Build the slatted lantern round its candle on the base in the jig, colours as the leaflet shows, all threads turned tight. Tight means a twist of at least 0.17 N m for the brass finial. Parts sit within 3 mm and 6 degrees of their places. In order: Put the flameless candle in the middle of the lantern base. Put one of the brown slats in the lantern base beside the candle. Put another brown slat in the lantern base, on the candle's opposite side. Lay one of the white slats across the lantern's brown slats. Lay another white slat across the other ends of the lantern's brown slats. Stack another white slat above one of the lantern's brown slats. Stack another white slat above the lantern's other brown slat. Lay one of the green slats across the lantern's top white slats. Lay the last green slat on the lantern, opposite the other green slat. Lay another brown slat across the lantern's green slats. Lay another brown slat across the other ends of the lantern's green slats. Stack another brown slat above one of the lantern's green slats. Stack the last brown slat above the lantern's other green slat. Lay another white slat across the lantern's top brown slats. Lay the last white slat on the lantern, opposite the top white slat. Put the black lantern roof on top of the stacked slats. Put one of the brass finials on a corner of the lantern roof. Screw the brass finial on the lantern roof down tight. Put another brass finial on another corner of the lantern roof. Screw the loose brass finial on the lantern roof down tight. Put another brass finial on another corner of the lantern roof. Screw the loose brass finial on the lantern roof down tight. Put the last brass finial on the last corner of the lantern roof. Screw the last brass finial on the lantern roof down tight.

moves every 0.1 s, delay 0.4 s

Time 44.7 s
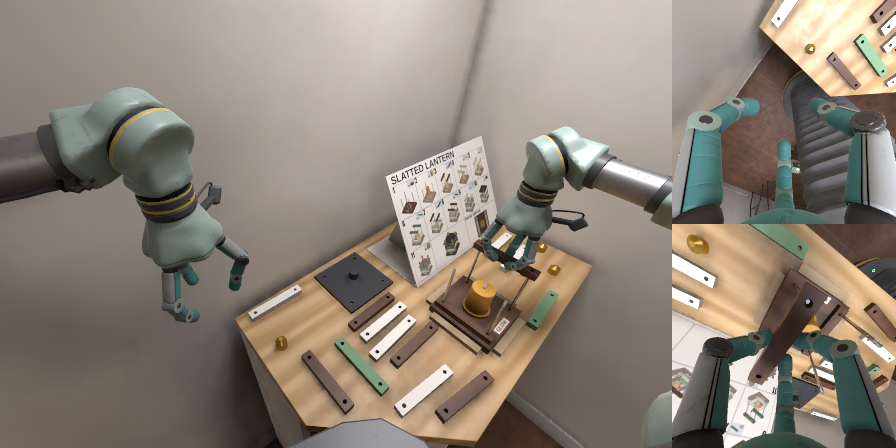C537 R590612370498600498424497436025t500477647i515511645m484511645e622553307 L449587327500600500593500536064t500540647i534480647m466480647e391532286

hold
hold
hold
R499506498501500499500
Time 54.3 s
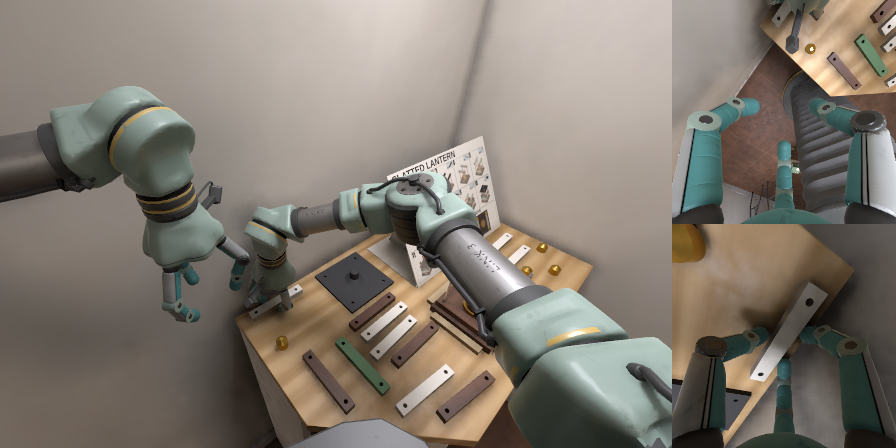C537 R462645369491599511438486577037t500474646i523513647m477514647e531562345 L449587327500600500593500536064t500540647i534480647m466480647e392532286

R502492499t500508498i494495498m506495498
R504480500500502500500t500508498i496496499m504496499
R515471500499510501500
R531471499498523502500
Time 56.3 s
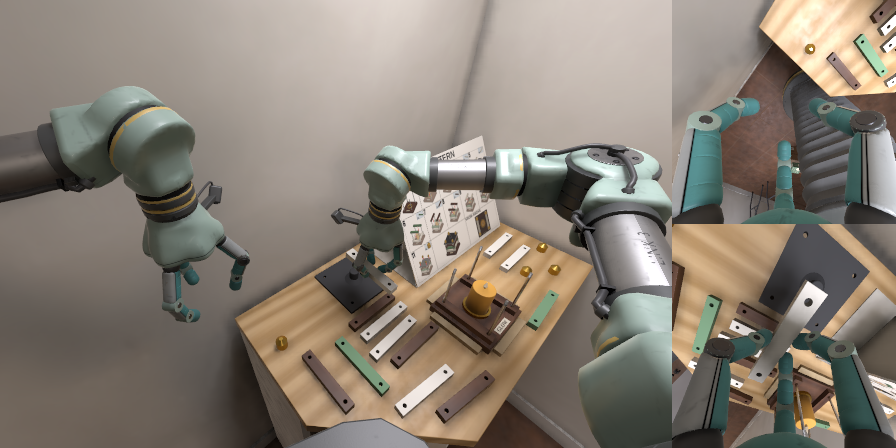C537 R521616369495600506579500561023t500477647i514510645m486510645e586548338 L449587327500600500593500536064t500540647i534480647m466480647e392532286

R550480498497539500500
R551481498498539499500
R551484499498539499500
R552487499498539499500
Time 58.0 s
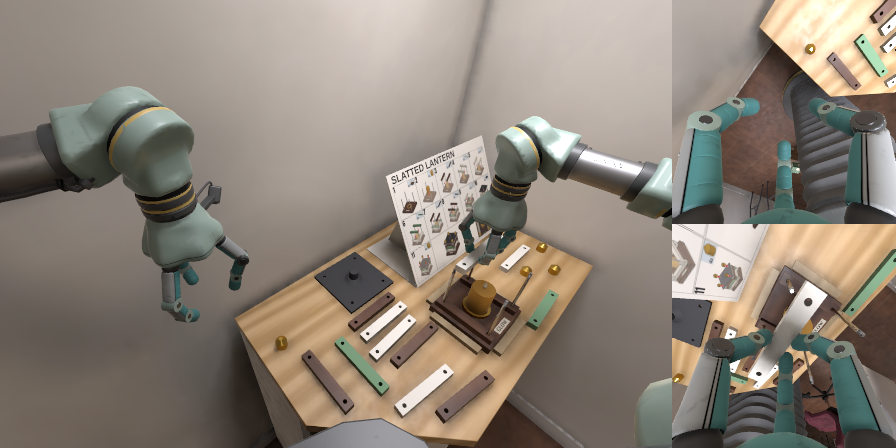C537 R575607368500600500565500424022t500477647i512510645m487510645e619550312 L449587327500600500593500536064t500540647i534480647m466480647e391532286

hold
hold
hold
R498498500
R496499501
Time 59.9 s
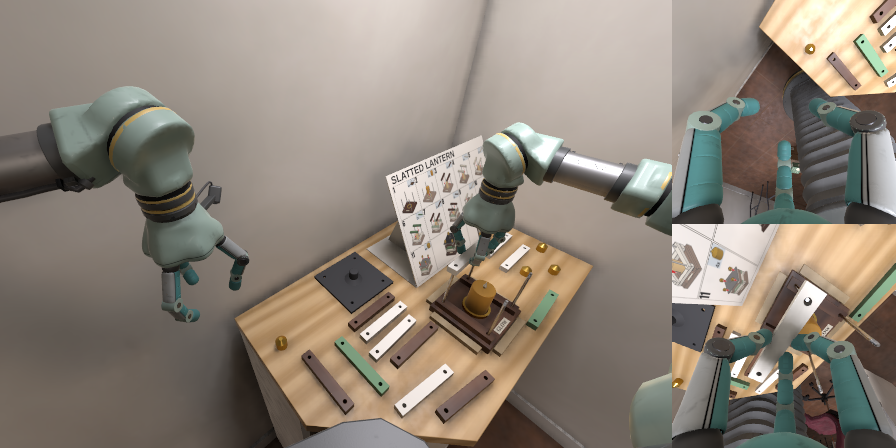C537 R573610371501600501566500425022t500476647i513510645m487510645e616551315 L449587327500600500593500536064t500540647i534480647m466480647e391532286

hold
hold
R500508498501500501500
R500519498502500502500
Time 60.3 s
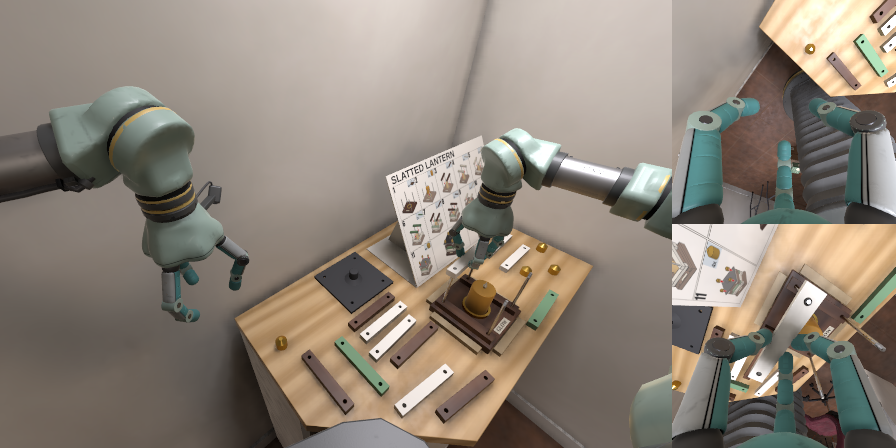C537 R573612371501600501566500425022t500476647i513510645m487510645e616551315 L449587327500600500593500536064t500540647i534480647m466480647e391532286

R500533497504500503500t500508497i501494499m500496499
R500540497504500504500
R501540498
R500535498i498496499m502497499
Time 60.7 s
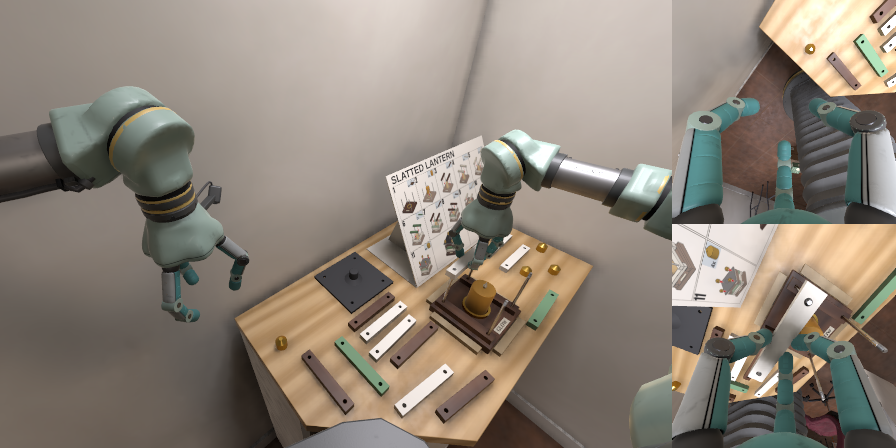C537 R573613371501600501566500425022t500476647i513510645m487510645e616552315 L449587327500600500593500536064t500540647i534480647m466480647e392532286

R499527499501500500500
R499519499
R500510499
R500503498
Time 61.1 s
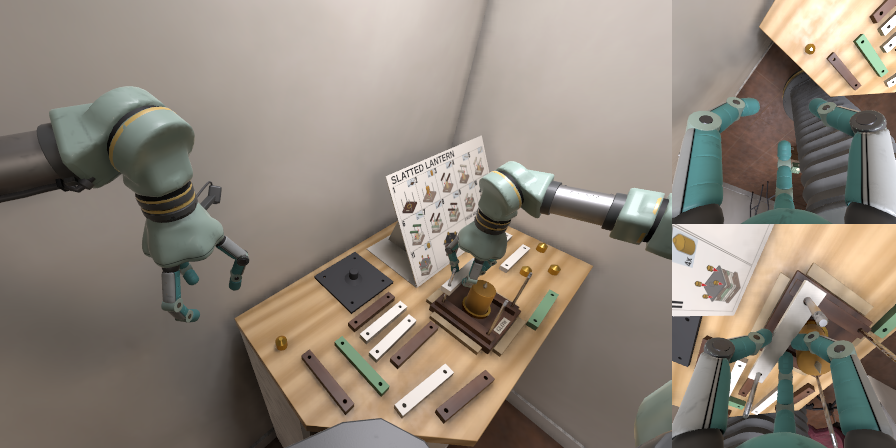C537 R573626371497600505566505425022t500476647i513510645m487510645e618556313 L449587327500600500593500536064t500540647i534480647m466480647e391532286

hold
hold
Rt500504498i499498499m501498499
R500495499t500501500i500499500m501500500
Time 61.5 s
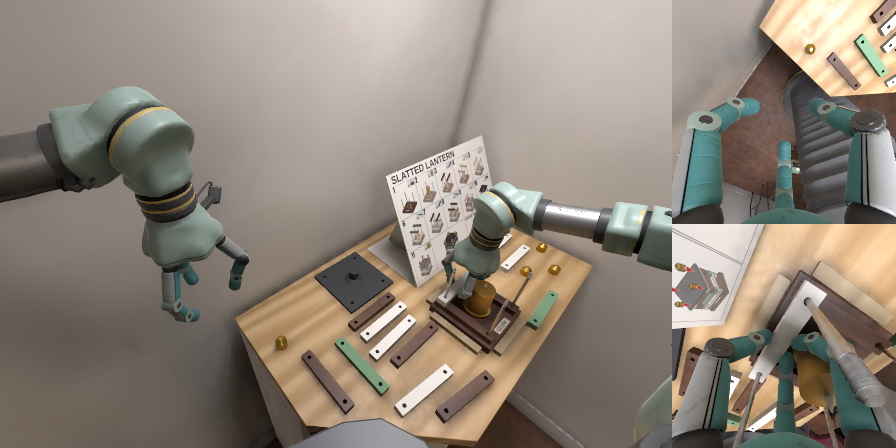C537 R573636371497600505565506425022t500477647i513510645m487511645e617559314 L449587327500600500593500536064t500540647i534480647m466480647e391532286

R500485499t500498500i502501500m499501500
R499472499t500497500i503501500m497501500
R499456498t500496499i504502500m496502500e502486499
R499444498t500494500i509504501m491504501e501482499 Le501500501
R499437499t500497499i509503501m491503501
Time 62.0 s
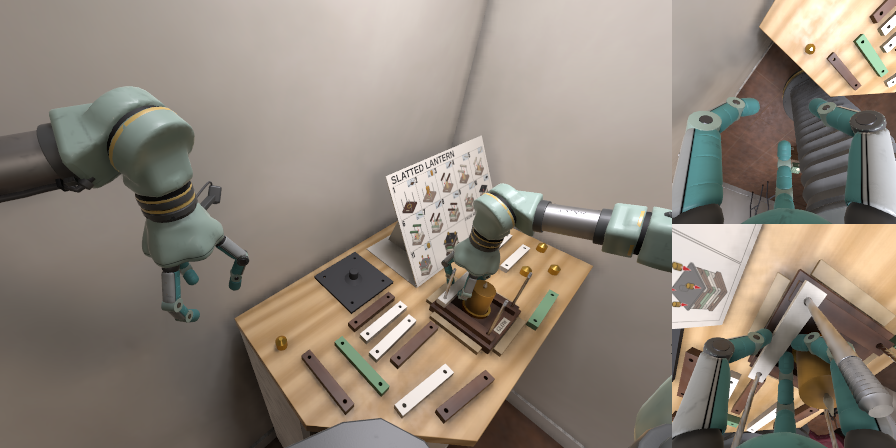C537 R573636371497600505565506425022t500476647i512511645m487511645e617559314 L449587327500600500593500536064t500540647i534480647m466480647e391532286

R498436500499500499500i508502501m492502501
R497435502498500499500
R496435503498500499500i503500500m497500501
R495436504497500498500
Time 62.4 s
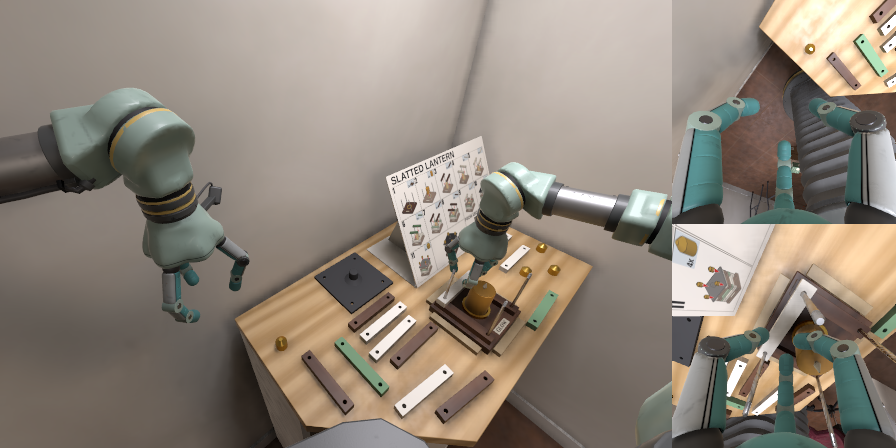C537 R573623371496600506565507425031t500471647i517513645m483513645e619555312 L449587327500600500593500536064t500540647i534480647m466480647e391532286

R496437504497500498500i501500500
R496443503497500498500
R496451502
R497462501499500499500
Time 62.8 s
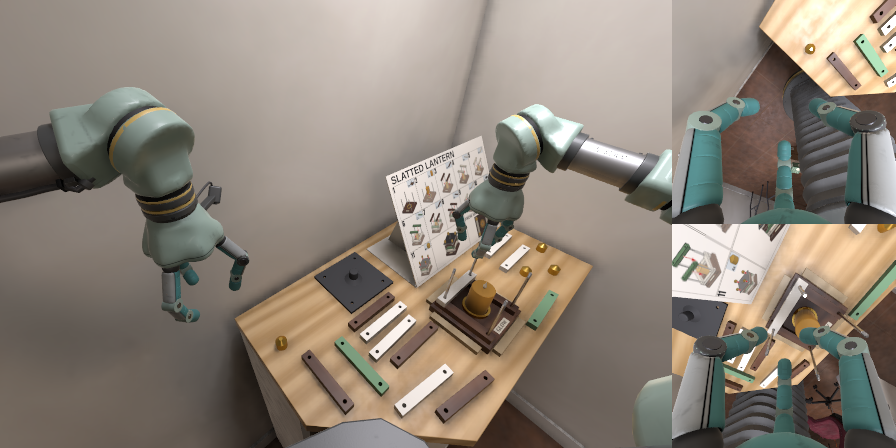C537 R572602371497600505565506425041t500470646i524515646m476515646e617548314 L449587327500600500593500536064t500540647i534480647m466480647e391532286

R498471501499500499500
R499483500
hold
hold
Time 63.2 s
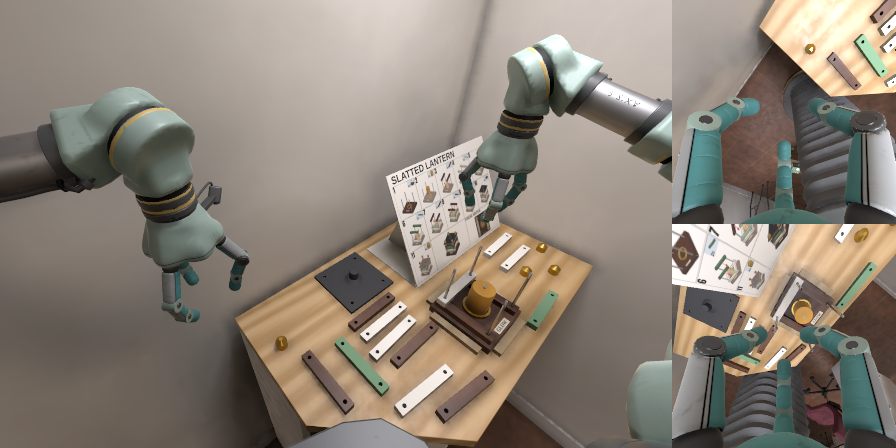C537 R571578373499600501565502424043t500470646i525514646m475515647e612538318 L449587327500600500593500536064t500540647i534480647m466480647e392532286

hold
B498497502
B492489507
B484476515
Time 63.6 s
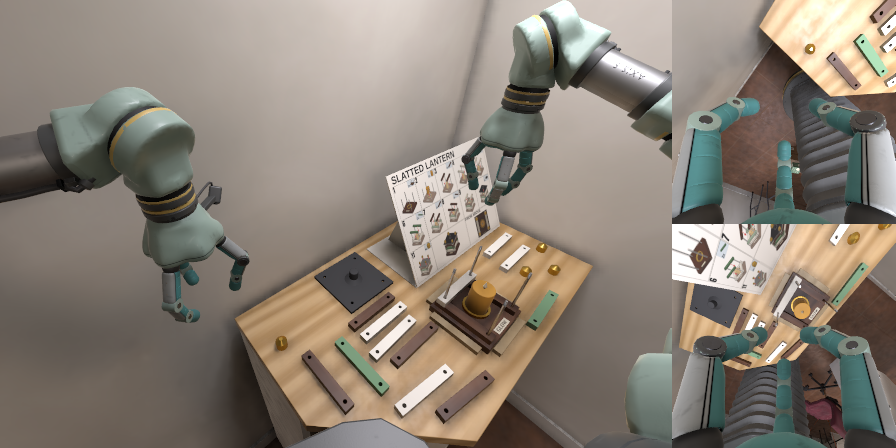C537 R571571374500600500566500424043t500470646i525514646m475515647e610534319 L449587327500600500593500536064t500540647i534480647m466480647e392532286

B477465523
B472456528
B468451530
R501500500500500500500 B467449531
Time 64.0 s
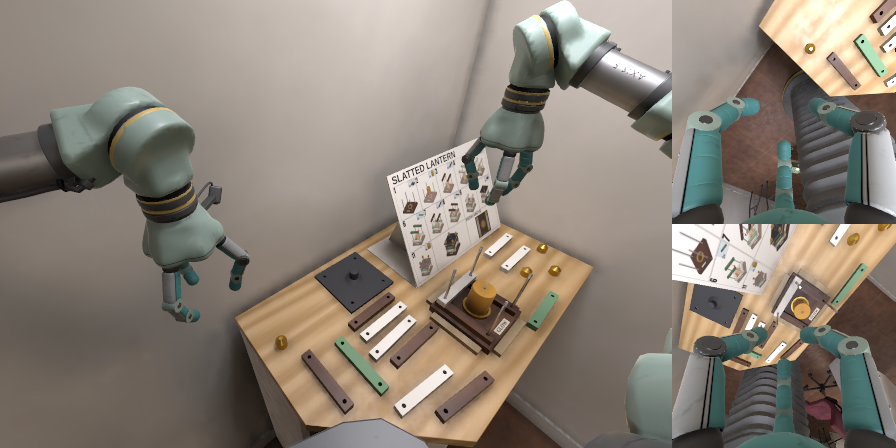C537 R571571374500600500566500424043t500470646i525514646m475515647e611534318 L450587327500600500593500536064t500540647i534480647m466480647e393532286

B469452530
B473459527
R495497500 B479468521
B487479514
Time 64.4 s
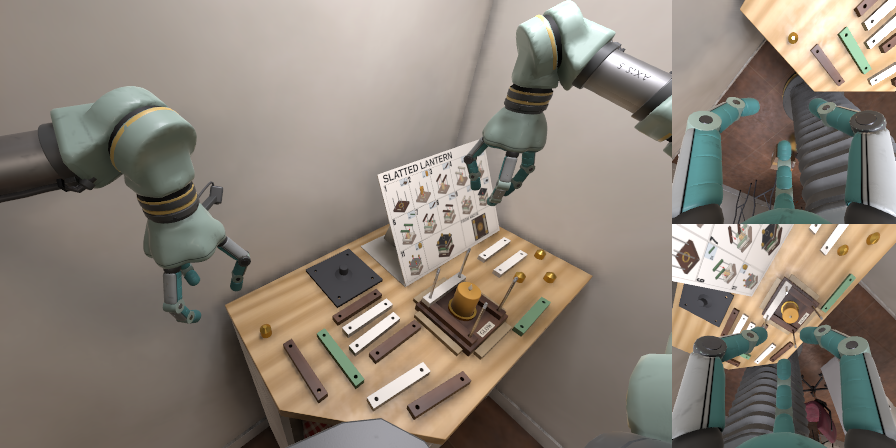C537 R571571373500600500565500424043t500470646i525514646m475515647e611534318 L450586326500600500593500536064t500540647i534480647m466480647e392532286

B494491506
B497493504
B494485508
B489472514
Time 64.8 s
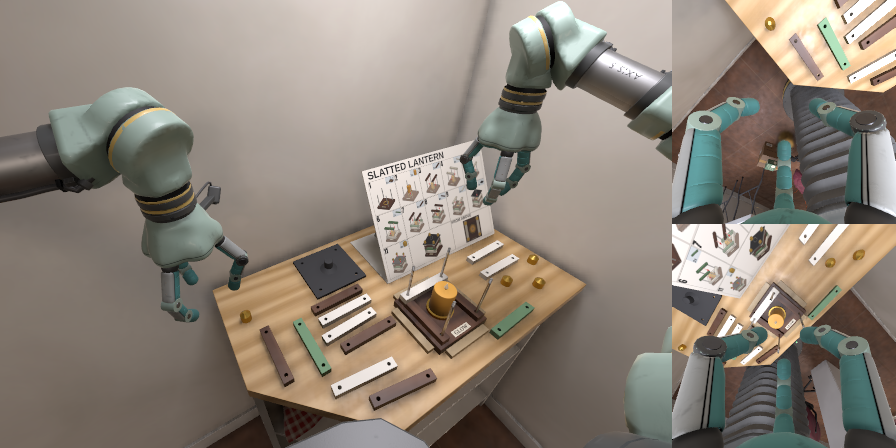C537 R570571374499600500565500424043t500470646i525514646m475515647e608534320 L448586327500600500593501536064t500540647i534480647m466480647e391532285

R510501497 B485461519
B481452523
B479447526
B479445527
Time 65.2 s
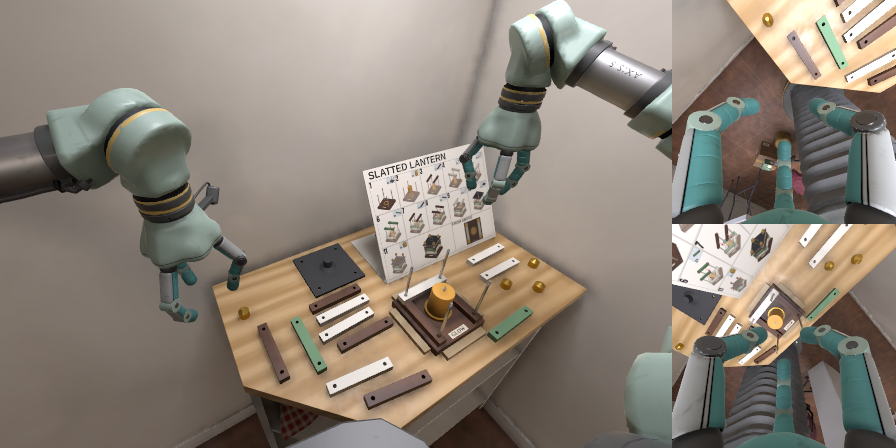C537 R570570374501600500566499425043t500470646i525514646m475515647e611534319 L449587327501600500593499537064t500540647i534480647m466480647e393532286

B480446527
B481450525
B484457522
B487466517
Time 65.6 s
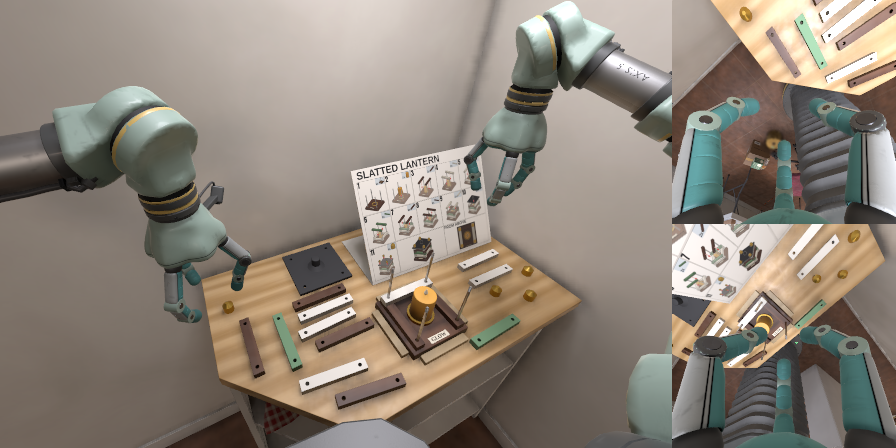C537 R571571374500600500565500424043t500470646i525514646m475515647e610534319 L450586327500600500593500536064t500540647i534480647m466480647e392532287

B490476512
B494487506
hold
hold
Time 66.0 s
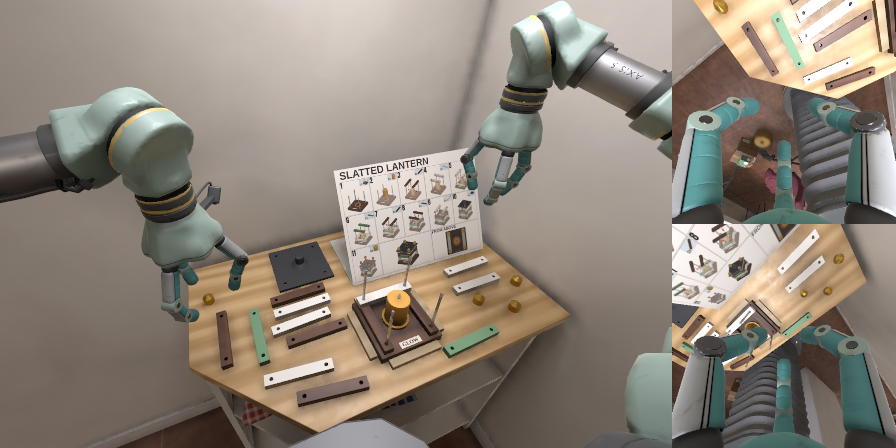C537 R570571374500600500565500424043t500470646i525514646m475515647e608534319 L448587327500600500593500536064t500540647i534480647m466480647e390532286

hold
hold
hold
hold
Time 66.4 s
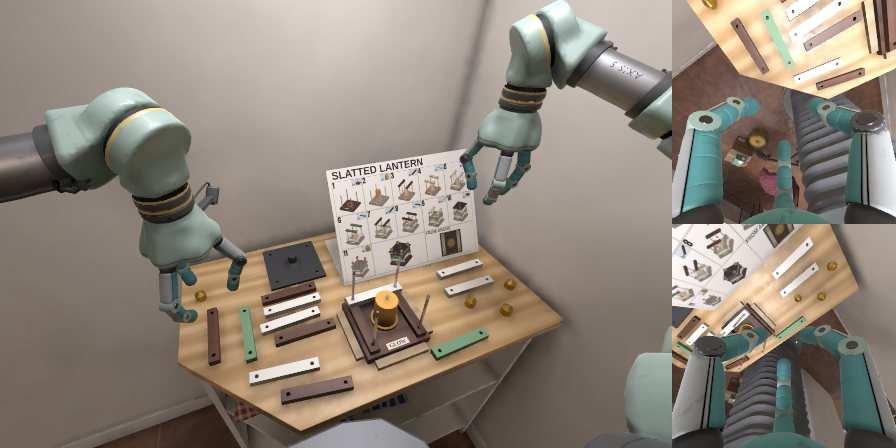C537 R569571374500600500565500424043t500470646i525514646m475515647e607534319 L448587327500600500593500536064t500540647i534480647m466480647e389532286

hold
hold
hold
hold
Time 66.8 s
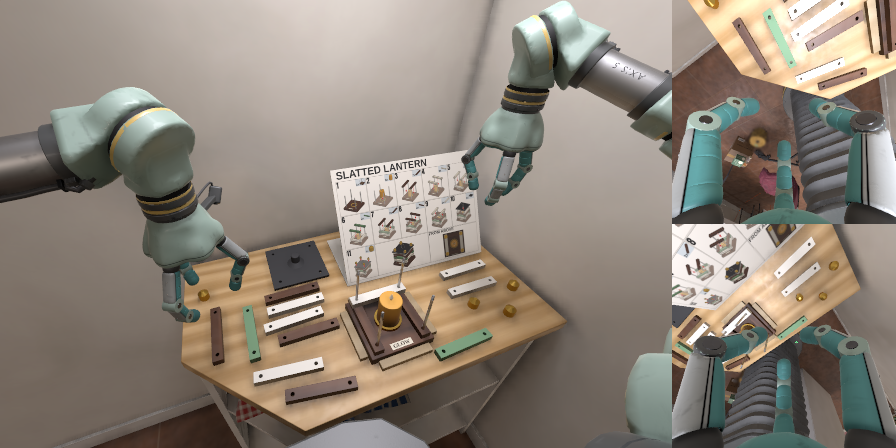C537 R571571374500600500566500424043t500470646i525514646m475515647e610534319 L449587327500600500593500536064t500540647i534480647m466480647e392532286

hold
R490506493500492500500i501501500 L490488495
R477514487500482500500 L479477491
R461523480500470500500 L469467488
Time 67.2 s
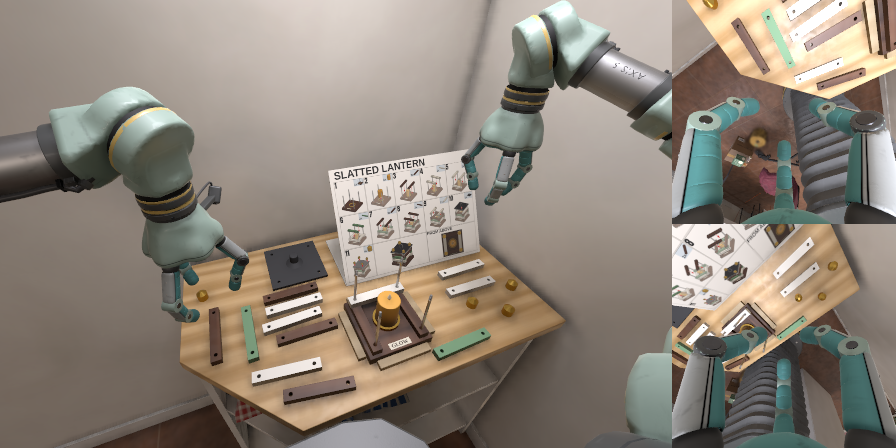C537 R570571374500600500565500424043t500470646i525514646m475515647e609534319 L449587327500600500593500536064t500540647i534480647m466480647e391532286

R451529475500463500500 L466465487
R446533473500458500500 L470469489
R446535472500457500500 L477476491
R446535473500457501500 L488486494
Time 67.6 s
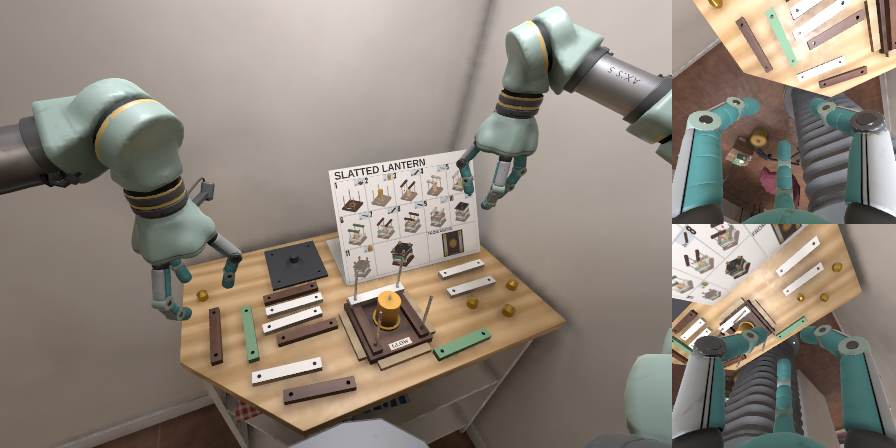C537 R567573372500600500572500431043t500470646i526515646m475515647e609535319 L446583326500600500593500536064t500540647i535480647m466480647e389529283

R447535473500458501500
R446535473499458501500
R446535473499458500500
R446535472500457500500 L499499499
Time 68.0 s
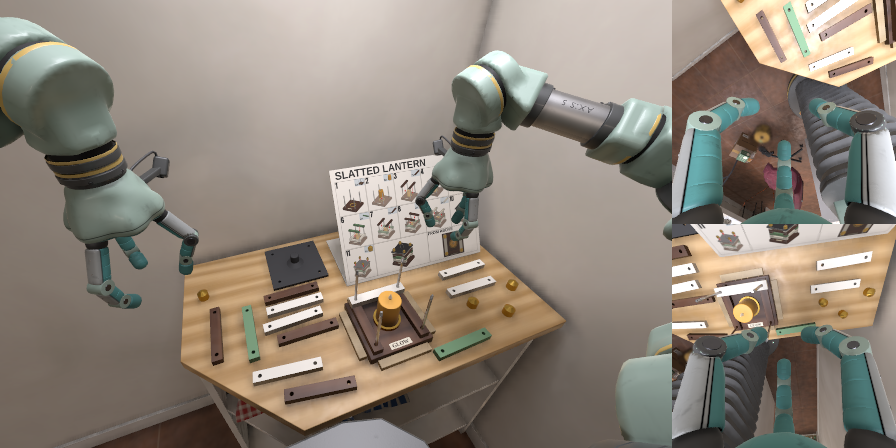C537 R549585363501600500597499475044t500470646i526515646m475515647e606539324 L435572322500600500593500536064t500540647i535480647m466480647e384522275

R446534472500457501500
R446534472500457501500
R446534473500458501500 L500499498
R446535473500458501500
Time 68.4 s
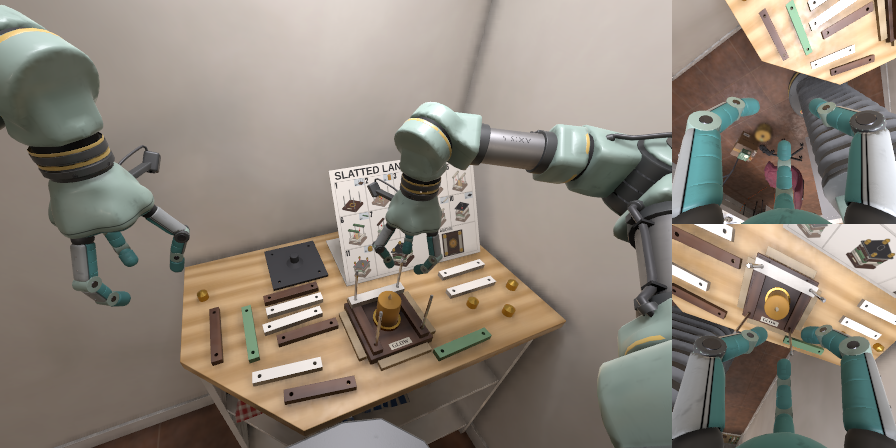C537 R529599354501600500595499530044t500470646i526515646m475515647e595543332 L434571322500600500593500536064t500540647i535480647m466480647e383521274

R447535473500458501500
R447535473500458500500
R447534474500458500500
R452530476500462500500
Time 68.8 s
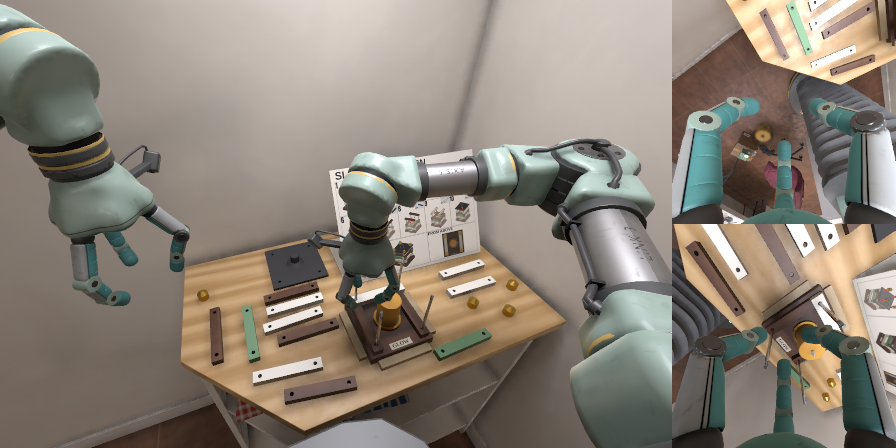C537 R511611345501600500570500571044t500470646i526515646m475515647e578548341 L434571322500600500593500536064t500540647i535480647m466480647e383521274

R459526479500467501500
R469520484500475501500
R478514488500482501500
R488507493500490501500
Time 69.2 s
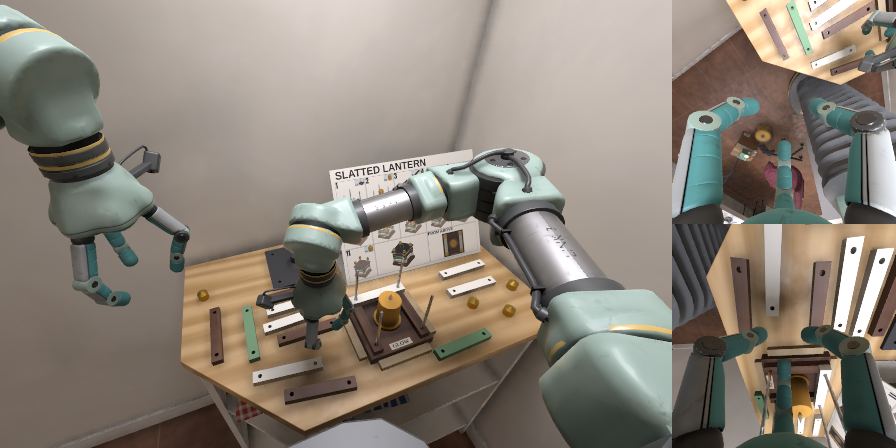C537 R489626334501600500516500599044t500470646i526515646m475515647e556554347 L434571322500600500593500536064t500540647i535480647m466480647e384521274

R496502496
hold
hold
hold
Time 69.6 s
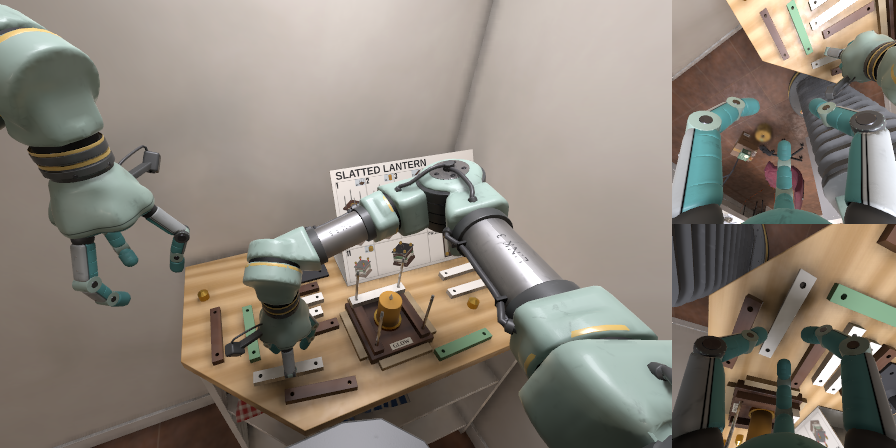C537 R477634328501600500482500598044t500470646i526515646m475515647e541558347 L434571322500600500593500536064t500540647i535480647m466480647e384521274

hold
hold
hold
R502499500
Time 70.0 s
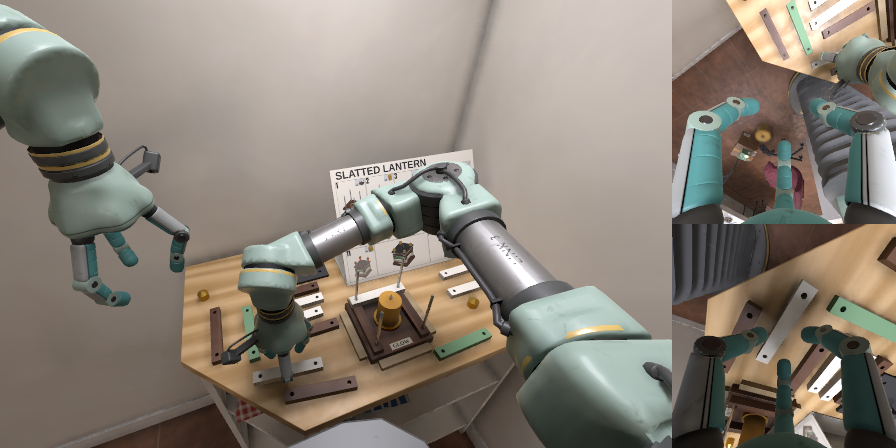C537 R474636327500600500477500597044t500470646i526515646m475515647e539558347 L434571322500600500593500536064t500540647i535480647m466480647e384521274

hold
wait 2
R500504500 L501499499
R499510501
R499515501
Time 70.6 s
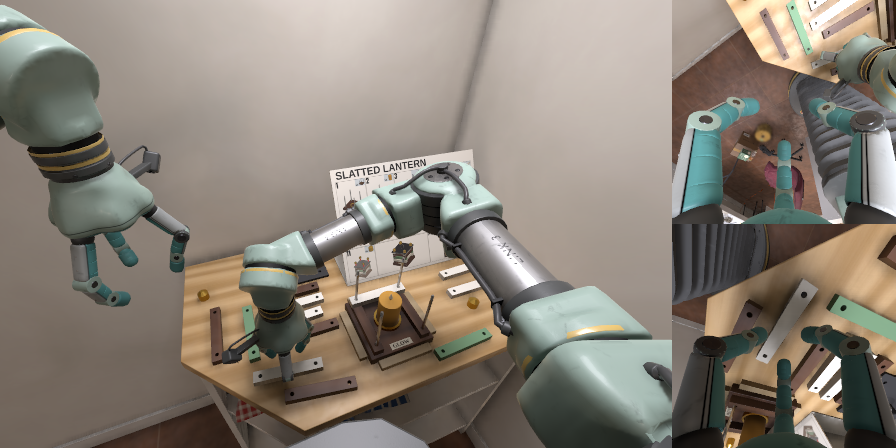C537 R475636327500600500477500597044t500470646i526515646m475515647e540558347 L434571322500600500593500536064t500540647i535480647m466480647e384521274

R500517500
R501516500
R501513499
R501509499
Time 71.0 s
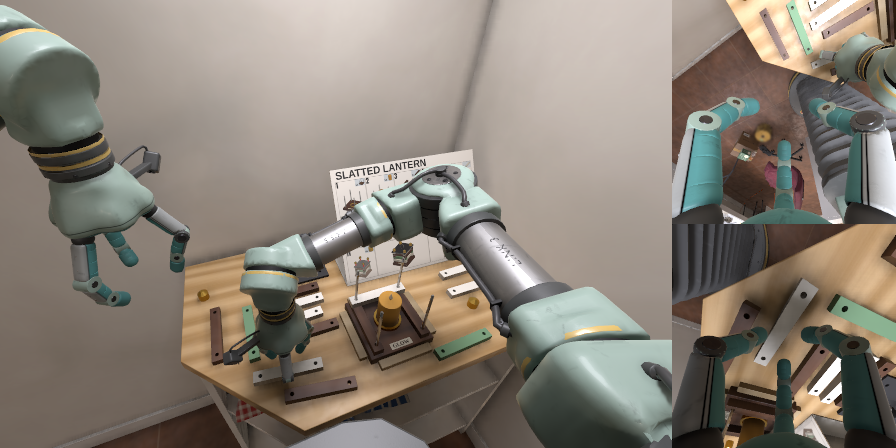C537 R475638328500600500477500597044t500470646i526515646m475515647e540559347 L434571322500600500593500536064t500540647i535480647m466480647e384521274

R501506499
R500503499
R500501499
hold
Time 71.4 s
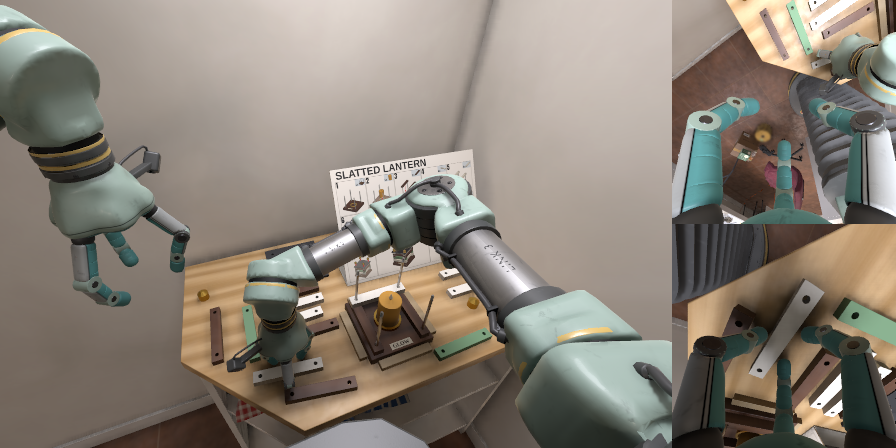C537 R474644328500600500477500597044t500470646i526515646m475515647e539564346 L434571322500600500593500536064t500540647i535480647m466480647e384521274

hold
Rt500503500i497498500m504498500
Rt500511500i490494500m510494500
Rt500511500
Rt500504500i496497500m505497500
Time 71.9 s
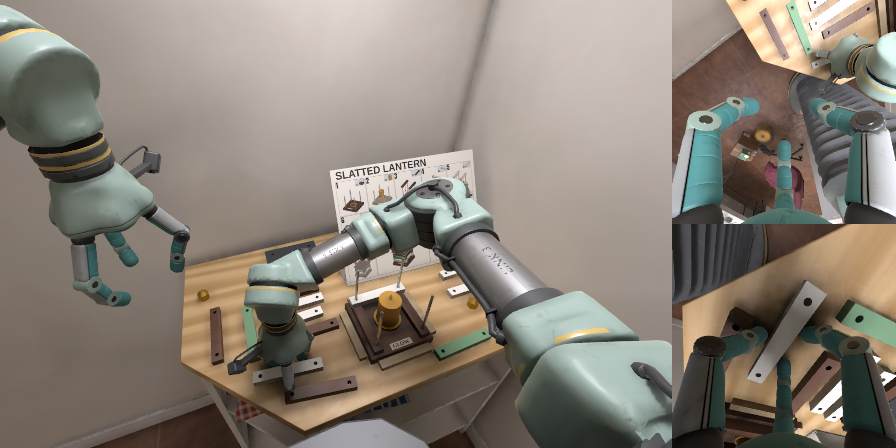C537 R474646328500600500477500597044t500470646i526515646m475515647e539565346 L434571322500600500593500536064t500540647i535480647m466480647e384521274

Rt500499500i496497500m500500499
Rt500505498i496496498m505496497
R501497499t500509497i493495497m508494496
R502485499i495496497m507494497
